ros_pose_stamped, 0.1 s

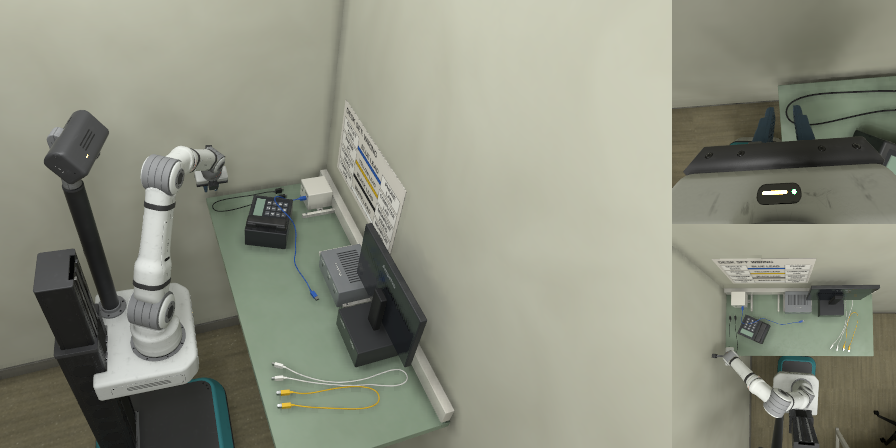R 294 533 101, -3 41 -91, 100 7 0, 26. Base. Camera 187 -1031 1458, 27 66 -70, 96 -28 10
pose: {position: {x: 0.2939, y: 0.5328, z: 0.1010}, orientation: {x: -0.666, y: -0.715, z: -0.145, w: 0.156}}
gripper: {position: 0.0259}
base: {forward: 0.0000, left: 0.0000, turn_left: 0.000}

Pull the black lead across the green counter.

pose: {position: {x: 0.2939, y: 0.5329, z: 0.0818}, orientation: {x: -0.666, y: -0.715, z: -0.145, w: 0.156}}
base: {forward: 0.0001, left: 0.0000, turn_left: 0.000}
